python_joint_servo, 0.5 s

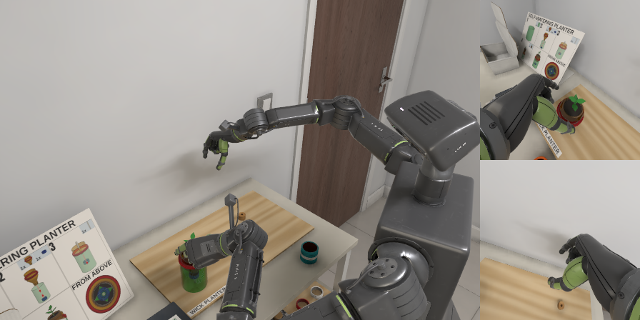R joints 103 34 -99 83 -118 62 -94, 666 -156 291, 22 25 -94, 91 -39 11, 39, tips 15 9 124, 15 84 126, 6 43 74, -10 40 66, -21 39 60. L joints 58 41 -66 120 18 -87 130, 546 130 194, 51 -46 -73, -66 -75 1, 62, tips 15 6 124, 15 -99 126, 6 -43 74, -10 -40 66, -22 -40 59. Torso joints 458. Base. Camera 58 805 982, 40 -76 -52, -88 -47 1
right.servo_j([1.804, 0.598, -1.728, 1.444, -2.065, 1.085, -1.636])
right.gripper.move(0.039)
right.move_thumb(0.015, 0.009, 0.124)
right.move_index(0.015, 0.084, 0.126)
right.move_middle(0.006, 0.043, 0.074)
right.move_ring(-0.010, 0.040, 0.066)
right.move_little(-0.021, 0.039, 0.060)
left.servo_j([1.009, 0.720, -1.148, 2.090, 0.312, -1.521, 2.268])
left.gripper.move(0.062)
left.move_thumb(0.015, 0.006, 0.124)
left.move_index(0.015, -0.099, 0.126)
left.move_middle(0.006, -0.043, 0.074)
left.move_ring(-0.010, -0.040, 0.066)
left.move_little(-0.022, -0.040, 0.059)
torso.move(0.458)
base.move(0.000, 0.000, 0.000)

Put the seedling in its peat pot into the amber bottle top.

right.servo_j([1.803, 0.597, -1.729, 1.444, -2.066, 1.084, -1.635])
right.gripper.move(0.040)
right.move_thumb(0.015, 0.009, 0.125)
left.servo_j([1.150, 0.711, -1.060, 2.125, 0.482, -1.646, 2.202])
left.gripper.move(0.061)
left.move_thumb(0.015, 0.005, 0.124)
left.move_middle(0.006, -0.043, 0.073)
left.move_little(-0.021, -0.040, 0.059)
